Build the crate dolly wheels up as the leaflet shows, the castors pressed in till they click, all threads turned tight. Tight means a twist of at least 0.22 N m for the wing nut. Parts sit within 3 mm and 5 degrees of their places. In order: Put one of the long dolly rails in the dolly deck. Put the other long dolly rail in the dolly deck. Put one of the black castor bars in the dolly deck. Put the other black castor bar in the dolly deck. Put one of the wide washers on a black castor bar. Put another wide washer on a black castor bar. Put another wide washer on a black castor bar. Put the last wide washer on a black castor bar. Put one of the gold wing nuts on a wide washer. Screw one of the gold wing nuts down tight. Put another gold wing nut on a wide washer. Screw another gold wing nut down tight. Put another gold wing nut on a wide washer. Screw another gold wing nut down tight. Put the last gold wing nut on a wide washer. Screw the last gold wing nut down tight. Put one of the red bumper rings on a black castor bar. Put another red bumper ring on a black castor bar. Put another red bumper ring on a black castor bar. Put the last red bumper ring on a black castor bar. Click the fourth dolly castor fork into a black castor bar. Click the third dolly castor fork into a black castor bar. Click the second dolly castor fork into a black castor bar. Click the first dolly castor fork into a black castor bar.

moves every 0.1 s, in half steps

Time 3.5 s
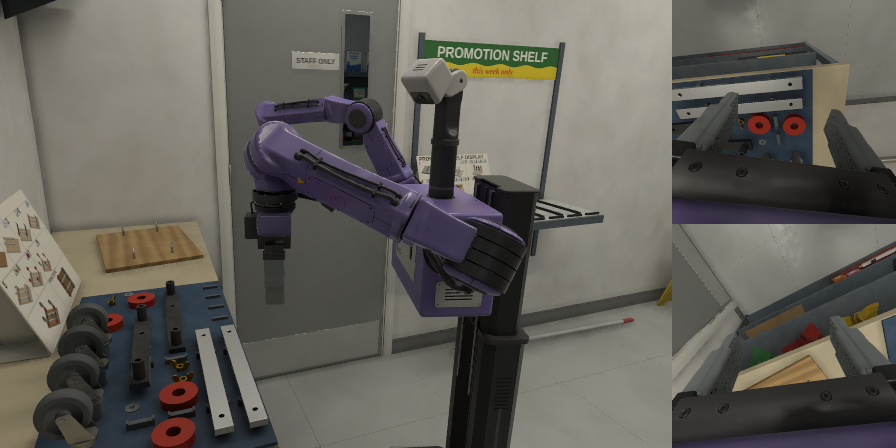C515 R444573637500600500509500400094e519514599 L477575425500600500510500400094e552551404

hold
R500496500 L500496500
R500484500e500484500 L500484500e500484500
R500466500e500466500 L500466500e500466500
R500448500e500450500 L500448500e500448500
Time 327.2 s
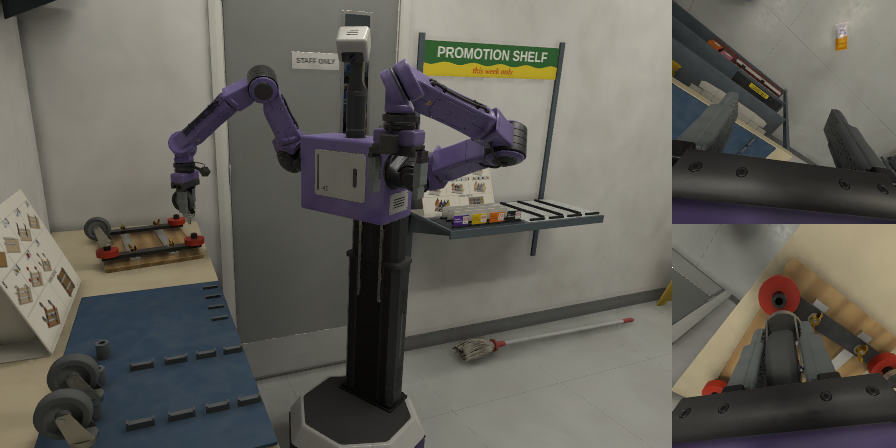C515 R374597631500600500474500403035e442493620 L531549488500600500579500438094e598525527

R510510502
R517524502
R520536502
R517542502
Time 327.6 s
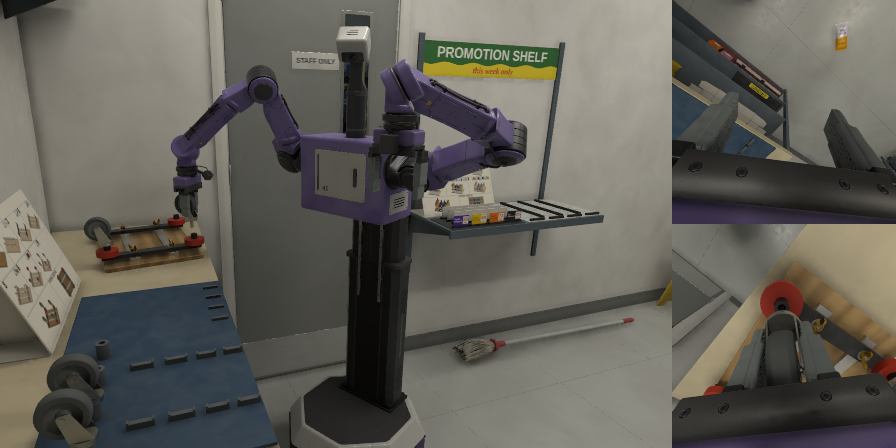C515 R376600632500600500474500403035e442494620 L531549488500600500579500438094e598525527

R510538502499500498500
R506530501
R501522502
R500516500
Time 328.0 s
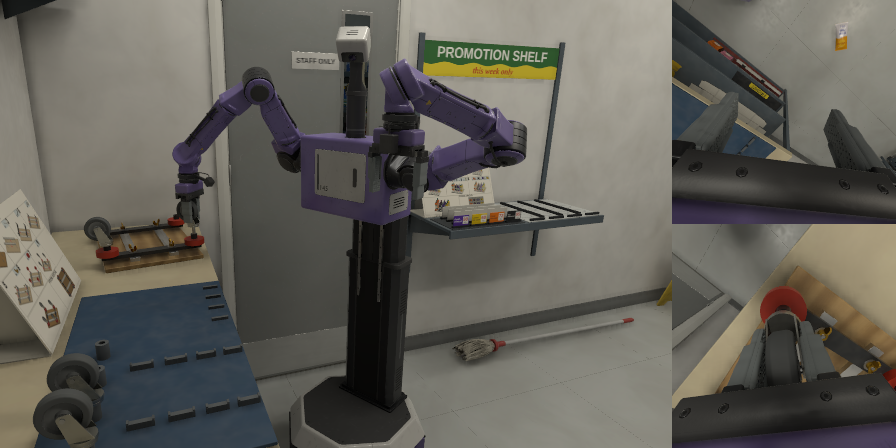C515 R377606632501600500474500403035e439495620 L531549488500600500579500438094e598525527

R500510500
R502504499
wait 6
R503498500
hold
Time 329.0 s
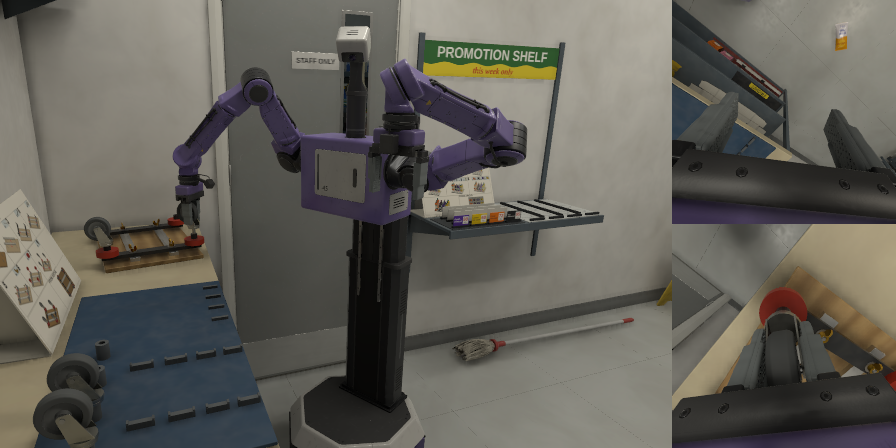C515 R377607632500600500474500403035e438495620 L531549488500600500579500438094e598525527

hold
R503504500
R503512500
R503520500
R501522502
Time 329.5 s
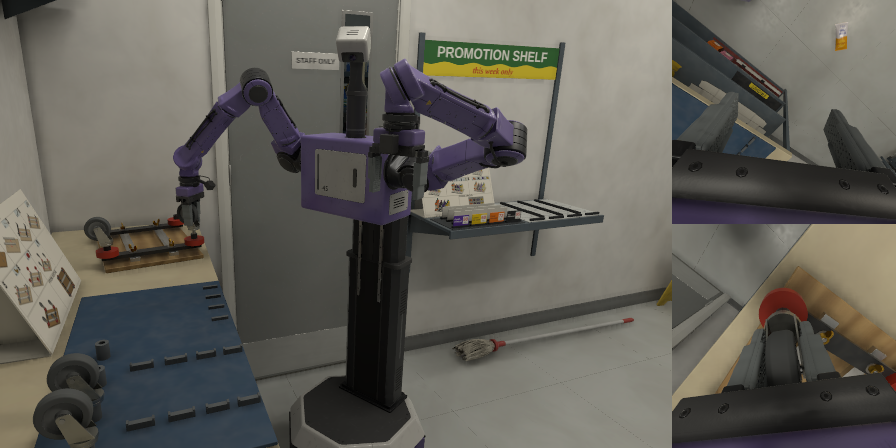C515 R378609632500600500474500403035e437496620 L531549488500600500579500438094e598525527

R501520502
R501518502
R503514500
R503512500
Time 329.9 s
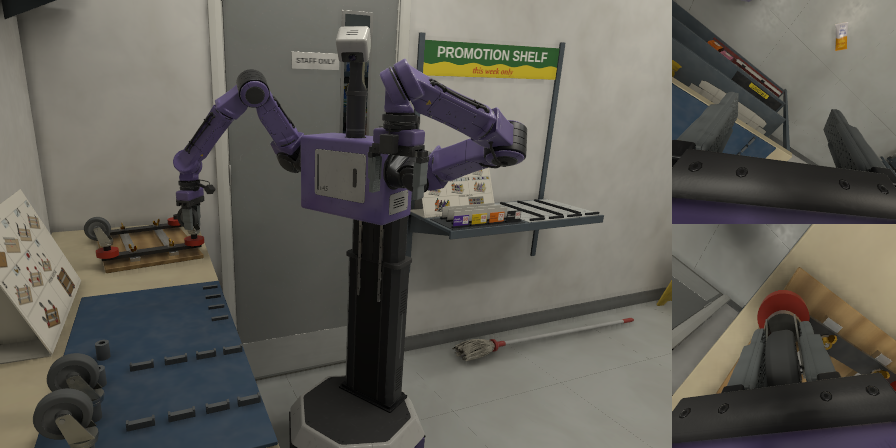C515 R377612632500600500474500403035e435497620 L531549488500600500579500438094e598525527

R503512500
R503516500
R503520500
R503522500
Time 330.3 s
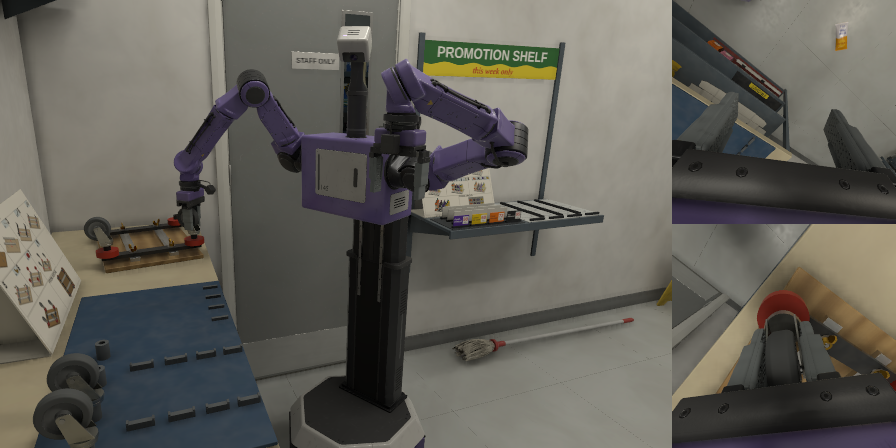C515 R377612632500600500474500403036e434497620 L532549488500600500579500438094e598525527

R503522500
R503520500
R503512500
R503502500e503504495
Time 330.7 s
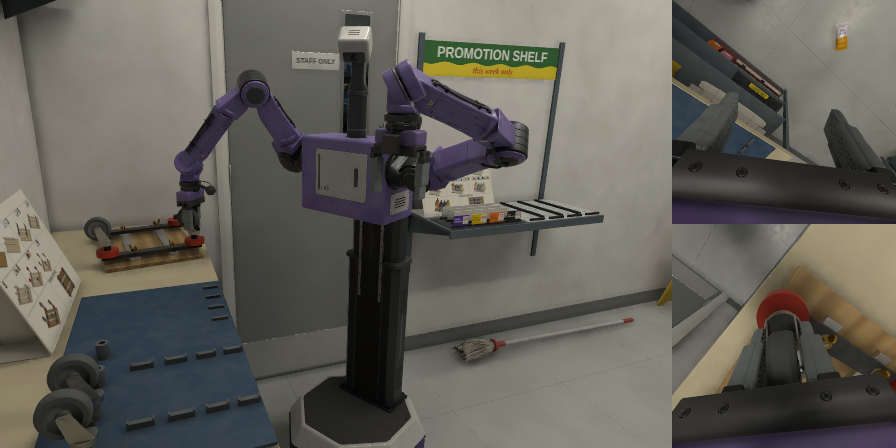C515 R377612632499600500474500403035e434497620 L532549488500600500579500438094e598525527

R503494500
R503490500
R503488500
hold
